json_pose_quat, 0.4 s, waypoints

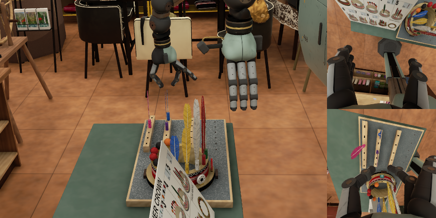R 535 -378 1030, -6 0 -100, -99 -11 6, 28, tips 0 -23 145, 23 100 132, 0 22 147, -23 102 129. L 387 214 1258, 0 0 -100, 0 -100 0, 126, tips 0 76 145, 23 -74 147, 0 -74 147, -23 -74 147. Base. Camera 589 1218 1727, -2 -89 -45, -100 5 -5
{"right": {"position": [0.535, -0.378, 1.030], "rotation": [0.019, 0.745, -0.666, -0.024], "gripper": 0.028, "thumb": [0.000, -0.023, 0.145], "index": [0.023, 0.100, 0.132], "middle": [0.000, 0.022, 0.147], "ring": [-0.023, 0.102, 0.129]}, "left": {"position": [0.387, 0.214, 1.258], "rotation": [0.000, 1.000, 0.001, -0.001], "gripper": 0.126, "thumb": [0.000, 0.076, 0.145], "index": [0.023, -0.074, 0.147], "middle": [0.000, -0.074, 0.147], "ring": [-0.023, -0.074, 0.147]}, "base": [0.000, 0.000, 0.000]}

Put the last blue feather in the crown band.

{"right": {"position": [0.535, -0.451, 1.000], "rotation": [0.014, 0.661, -0.750, -0.021], "thumb": [0.000, -0.024, 0.144], "index": [0.023, 0.103, 0.128], "middle": [0.000, 0.021, 0.146]}, "left": {"position": [0.387, 0.213, 1.258]}}
